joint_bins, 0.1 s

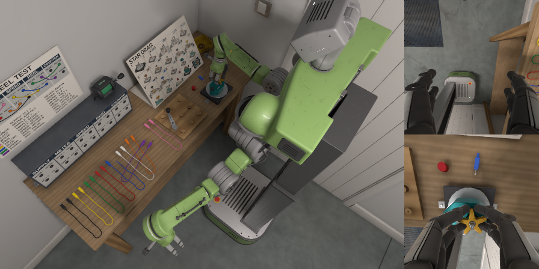R joints 3 -25 81 43 138 123 -140, 476 -217 96, 0 1 -100, 8 -100 -1, 7, tips 18 -11 147, 18 13 146, -18 21 147, -18 -18 147. L joints 80 -20 64 72 111 159 -149, 151 567 152, 1 -1 -100, 100 0 1, 126, tips 18 74 147, 18 -74 147, -18 -74 147, -18 74 147. Torso joints 787. Base. Camera -26 639 1309, 26 -39 -88, -79 -62 4

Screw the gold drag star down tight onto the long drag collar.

128 128 128 128 128 128 128 0 128 132 126 128 122 125 128 122 125 128 134 125 128 128 128 128 128 128 128 255 128 128 128 128 128 128 128 128 128 128 128 128 128 128 128 128
